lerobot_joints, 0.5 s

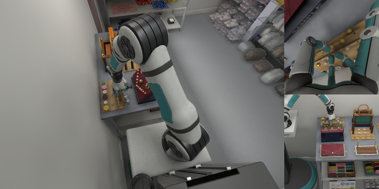R joints -27 37 111 0 32 -66, 499 227 45, 0 0 -100, -5 100 0, 18, tips 0 -17 132, 113 -37 130, 10 14 133, -10 14 133, -113 -37 129. Torso joints 755. Base. Head -12 60. Camera 8 175 824, 49 -10 -87, -21 -98 0
{"j1.pos": -27.1, "j2.pos": 37.2, "j3.pos": 110.8, "j4.pos": 0.3, "j5.pos": 31.8, "j6.pos": -65.9, "grip.pos": 12, "thumb_x.pos": 0.0, "thumb_y.pos": -17.2, "thumb_z.pos": 132.4, "index_x.pos": 112.5, "index_y.pos": -36.6, "index_z.pos": 129.5, "middle_x.pos": 10.1, "middle_y.pos": 13.8, "middle_z.pos": 132.7, "ring_x.pos": -10.0, "ring_y.pos": 13.7, "ring_z.pos": 132.8, "little_x.pos": -112.6, "little_y.pos": -36.8, "little_z.pos": 129.2, "t1.pos": 755.3, "forward.pos": 0.0, "left.pos": 0.0, "turn_left.pos": 0.0, "pan.pos": -11.8, "tilt.pos": 60.0}

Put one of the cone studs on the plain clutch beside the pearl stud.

{"j1.pos": -27.2, "j2.pos": 40.3, "j3.pos": 110.1, "j4.pos": 0.3, "j5.pos": 29.4, "j6.pos": -65.9, "grip.pos": 11, "thumb_x.pos": 0.0, "thumb_y.pos": -17.2, "thumb_z.pos": 132.5, "index_x.pos": 112.7, "index_y.pos": -36.7, "index_z.pos": 129.4, "middle_x.pos": 10.0, "middle_y.pos": 13.7, "middle_z.pos": 132.8, "ring_x.pos": -9.9, "ring_y.pos": 13.7, "ring_z.pos": 132.9, "little_x.pos": -112.3, "little_y.pos": -36.9, "little_z.pos": 129.3, "t1.pos": 755.3, "forward.pos": 0.2, "left.pos": -0.1, "turn_left.pos": 0.0, "pan.pos": -11.8, "tilt.pos": 60.0}
